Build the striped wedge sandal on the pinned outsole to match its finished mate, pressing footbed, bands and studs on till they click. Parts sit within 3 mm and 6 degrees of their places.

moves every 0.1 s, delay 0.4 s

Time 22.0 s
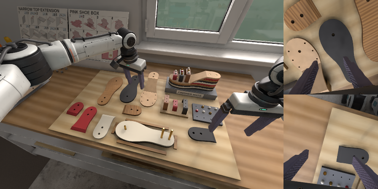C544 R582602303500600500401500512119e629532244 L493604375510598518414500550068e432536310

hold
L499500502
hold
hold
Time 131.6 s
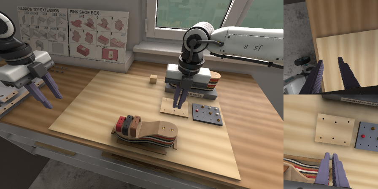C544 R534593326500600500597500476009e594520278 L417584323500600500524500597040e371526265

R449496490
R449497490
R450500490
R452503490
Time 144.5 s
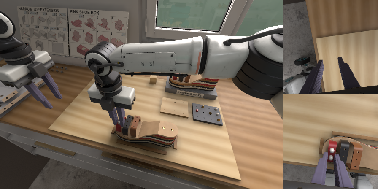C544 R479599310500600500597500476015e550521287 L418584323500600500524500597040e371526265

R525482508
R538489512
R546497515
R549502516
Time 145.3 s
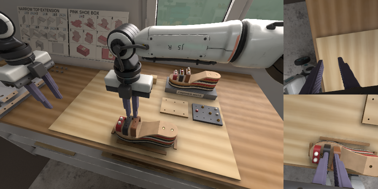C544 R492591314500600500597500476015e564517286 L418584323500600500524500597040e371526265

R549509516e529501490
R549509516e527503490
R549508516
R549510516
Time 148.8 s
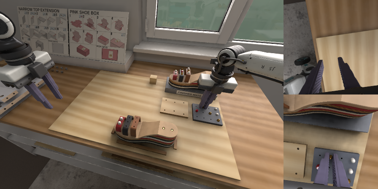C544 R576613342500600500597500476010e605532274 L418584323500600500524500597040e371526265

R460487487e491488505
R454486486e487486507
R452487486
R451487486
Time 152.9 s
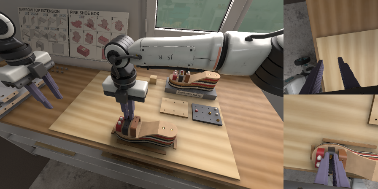C544 R488597316500600501597500476010e557521288 L418584323500600500524500597040e371526266

R500501499500500500505
hold
hold
hold
R500501500
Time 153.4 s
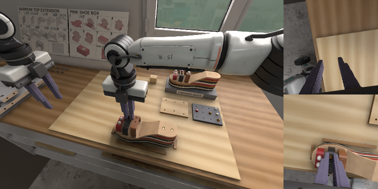C544 R489597315500600500597500476010e558520287 L418584323500600500524500597040e371526265

R500499500
R500493500
R502485501
R515485505
R529490508
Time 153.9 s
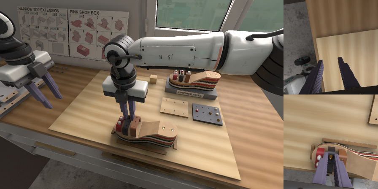C544 R489597315500600500597500476015e558520287 L418584323500600500524500597040e371526265

R541497511
R548503513499500500503
R551508513
R551509513
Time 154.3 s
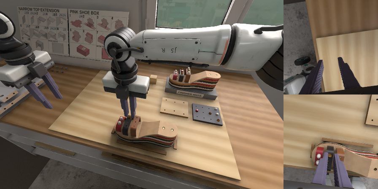C544 R491592316500600500597500476015e560518287 L418584323500600500524500597040e371526265

R551510513e535502490
R550510513
R550510513
R550511513
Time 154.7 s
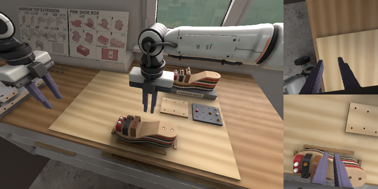C544 R511593321500600500597500476015e576519285 L418584323500600500524500597040e371526265

R551512513
R550511513
R549511514
R547511513
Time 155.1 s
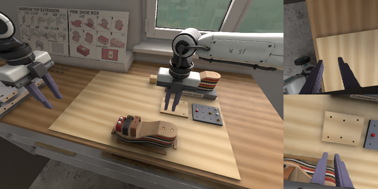C544 R533597327500600500597500476018e591521280 L418584323500600500524500597040e371526265

R538510510
R527508507
R514504504
R504501501
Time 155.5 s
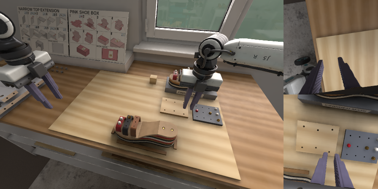C544 R552602332500600499597500476018e601525275 L418584323500600500524500597040e371526265

hold
hold
R500508500
R500516500
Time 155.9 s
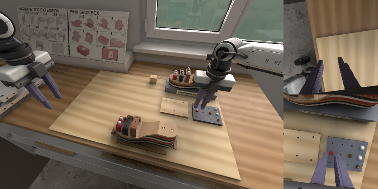C544 R567606336500600499597500476018e606527273 L418584323500600500524500597040e371526265

R500518499
R499515500
R499509500501500500500
hold
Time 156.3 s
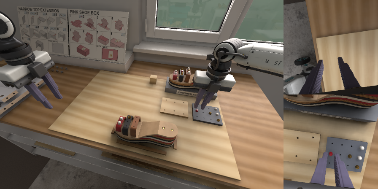C544 R567607336500600500597500476018e606528273 L418584323500600500524500597040e371526265

hold
R500499500500500500482
hold
R500500500
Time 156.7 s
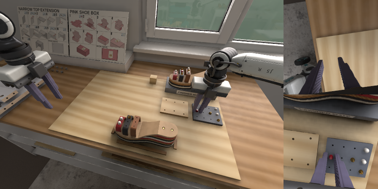C544 R567613336500600500597500476018e605531273 L418584323500600500524500597040e371526265

hold
hold
hold
R500499500
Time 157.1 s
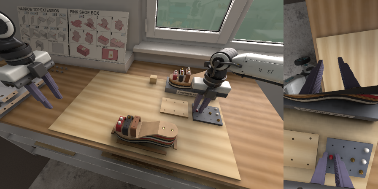C544 R567613336500600500597500476017e606530273 L418584323500600500524500597040e371526265

R500493500
R497486499
R485484495
R470484491
R458483487e486487508
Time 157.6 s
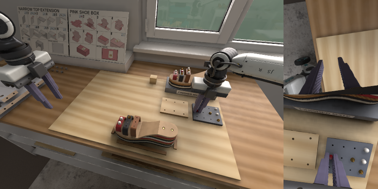C544 R567613336500600500597500476010e606530273 L418584323500600500524500597040e371526265

R452483485e481484510
R450483484e479487511
R450483484e477489511
R450483484
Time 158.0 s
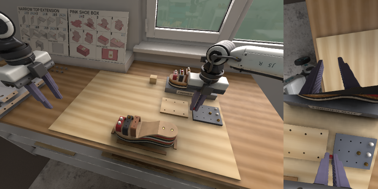C544 R558606333500600501597500476009e604527274 L418584323500600500524500597040e371526265

R450484485
R450484485
R450485484
R449486484
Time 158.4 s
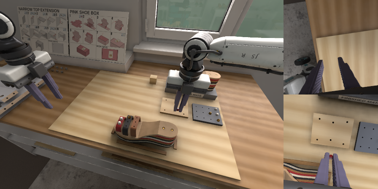C544 R536598326501600500597499476009e595521278 L418584323500600500524500597040e371526265

R449488484
R448491484
R450497485
R460508488
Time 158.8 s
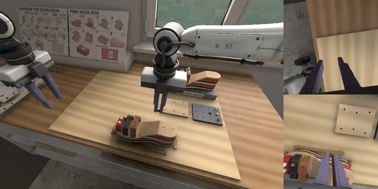C544 R517592320501600500597499476009e582517283 L418584323500600500524500597040e371526265

R472517491
R486516496
R496509499
R500504500
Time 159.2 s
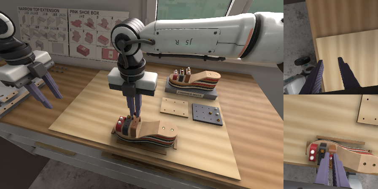C544 R495588313501600500597499476009e564515286 L418584323500600500524500597040e371526265

hold
hold
hold
hold
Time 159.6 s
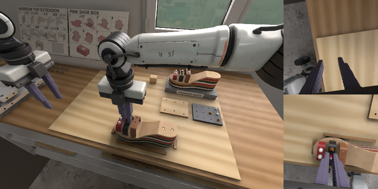C544 R487594310500600500597500476009e558518286 L418584323500600500524500597040e371526265

hold
hold
R500501499
R500503499
R500505499
R500505500
R500503500
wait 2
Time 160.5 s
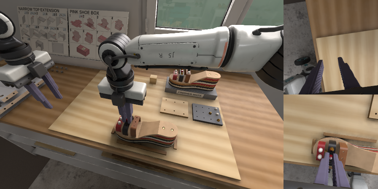C544 R487595310500600500597500476009e558518286 L418584323500600500524500597040e371526265

R500509500
R500515500
R500516500
hold
hold
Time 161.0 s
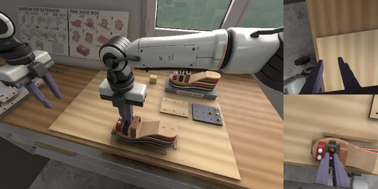C544 R487596310500600500597500476009e558519287 L418584323500600500524500597040e371526265

hold
R500507499
R500502499499499500510
R500500499499500500505
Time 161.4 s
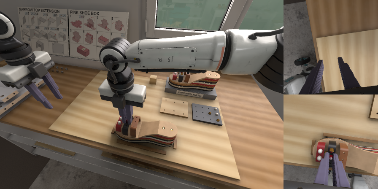C544 R487597311500600501597500475010e558519287 L418584323500600500524500597040e371526266

hold
hold
hold
hold
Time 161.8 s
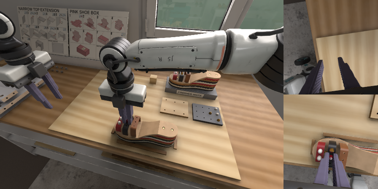C545 R487597310500600500597500476010e558519287 L418584323500600500524500597040e371526265

R500499500
R500492501
R503485501
R515484504
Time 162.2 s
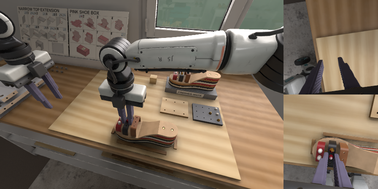C544 R487597310500600500597500476015e558519287 L418584323500600500524500597040e371526265

R529487507
R543493510
R551500511
R554505512500499500500
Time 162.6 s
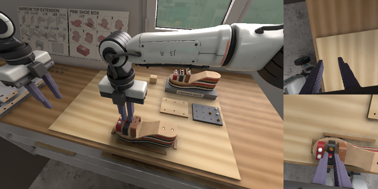C544 R489593310500600500597500475015e558517286 L418584323500600500524500597040e371526265

R553507512500499500503
R553509512
R553510512
R553510512
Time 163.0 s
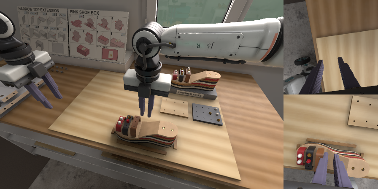C544 R508591315500600500597500476015e573516285 L418584323500600500524500597040e371526265

R553510512e530504485
R553511512
R553510513
R553511512
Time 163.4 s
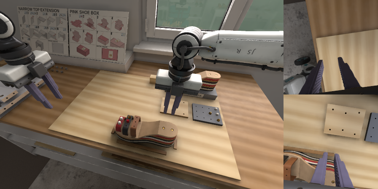C544 R531594320499600500597501476018e591519279 L418584323500600500524500597040e371526265

R553511512
R552511512
R550511512
R540510509
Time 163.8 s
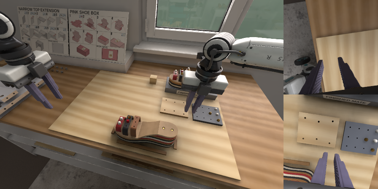C544 R554599326500600500597500476018e604522273 L418584323500600500524500597040e371526265

R528508507
R514504504
R504501501
hold
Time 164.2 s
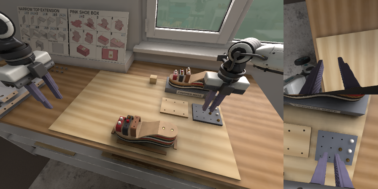C544 R574603330500600500597500476018e613526267 L418584323500600500524500597040e371526265

hold
R500508500
R500516500
R500518500
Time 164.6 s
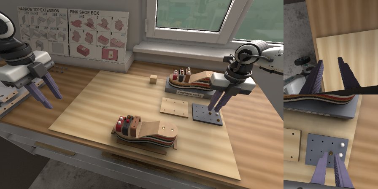C544 R581606332500600500597500476018e614527265 L418584323500600500524500597040e371526265

R500515501
R500509500
hold
hold
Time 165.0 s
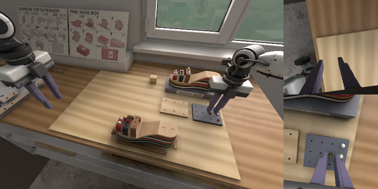C544 R581609332500600500597500476018e614529265 L418584323500600500524500597040e371526265

R500500500500500500482
hold
hold
hold
hold
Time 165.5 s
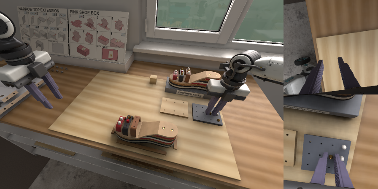C544 R581613332500600500597500476018e614531266 L418584323500600500524500597040e371526265

hold
R500499500
R500493500
R498485500e499490500
R489480497
R477478494
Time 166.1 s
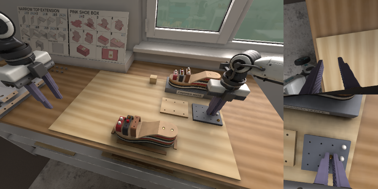C544 R581613332500600500597500476010e614531266 L418584323500600500524500597040e371526265

R465480491
R458483488
R454486487
R452488487
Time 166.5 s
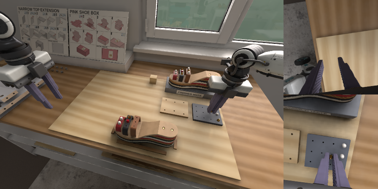C544 R580608332500600500597500476010e614527266 L418584323500600500524500597040e371526265

R452489487
R452490487
R452491487e476490514
R452491487
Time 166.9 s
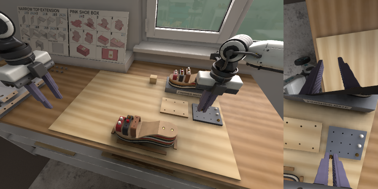C544 R562600327500600500597500476010e609523269 L418584323500600500524500597040e371526265

R452491487
R452492486
R452493487
R452494487
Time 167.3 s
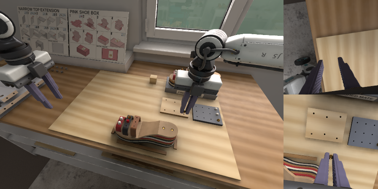C544 R541596321500600500597500476010e600519275 L418584323500600500524500597040e371526265

R451494487
R451495488
R451497488
R453500487
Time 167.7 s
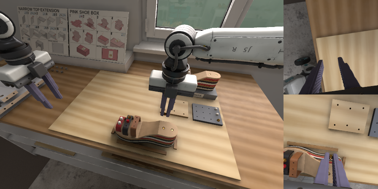C544 R523592316501600500597500476010e587516281 L418584323500600500524500597040e371526265

R461506489
R471511492
R485511496
R496508499
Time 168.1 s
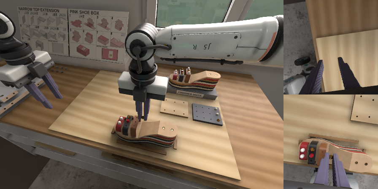C544 R499590310501600500597499476010e569515285 L418584323500600500524500597040e371526265

R500504500
hold
hold
hold
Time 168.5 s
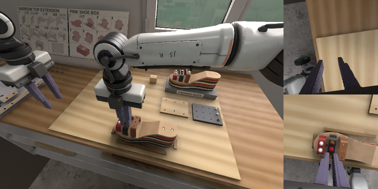C544 R486593306500600500597500476010e558517286 L418584323500600500524500597040e371526265

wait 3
R500501500
R500503500
R500505499
R500505499
R500503500
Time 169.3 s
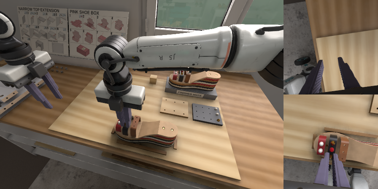C544 R486594306500600500597500476010e558517286 L418584323500600500524500597040e371526265

hold
hold
R500508500
R500514500
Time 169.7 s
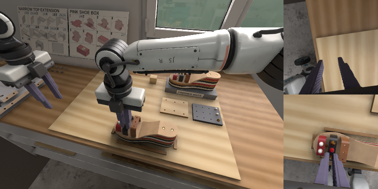C544 R486596306500600500597500476010e558518286 L418584323500600500524500597040e371526265

R500515500
hold
hold
hold
R500507500
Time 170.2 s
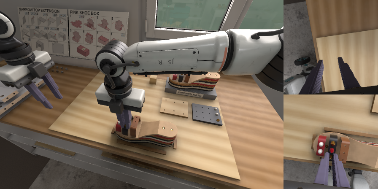C544 R486597306500600501597500476010e558519287 L417584323500600500524500597040e371526266

R500502500499500500510
R500501500500500500505
hold
hold
hold
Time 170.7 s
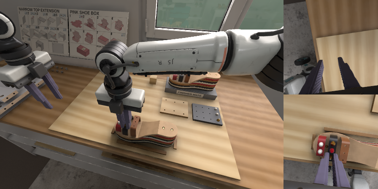C544 R486597306500600500597500476010e558519287 L417584323500600500524500597040e371526265

hold
R500499500
R500493500
R503485501
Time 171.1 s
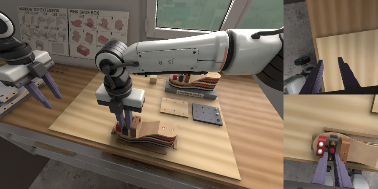C544 R486597306500600500597500476015e558518287 L418584323500600500524500597040e371526265

R515483503
R528485506
R541492510
R549499512
R553503512
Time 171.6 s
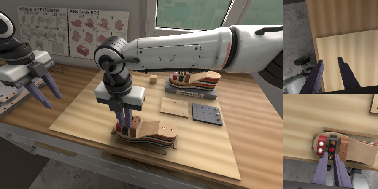C544 R487594306500600500597500476015e559517286 L418584323500600500524500597040e371526265

R553505512
R552506512e538503488
R552507512499500499503e536502486
R552507513
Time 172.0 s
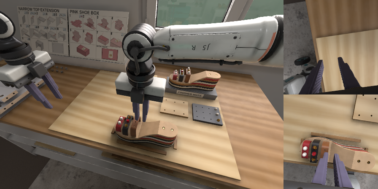C544 R500590309500600501597500476015e574515284 L418584323500600500524500597040e371526265

R552508512
R552509512
R552509512
R552509512
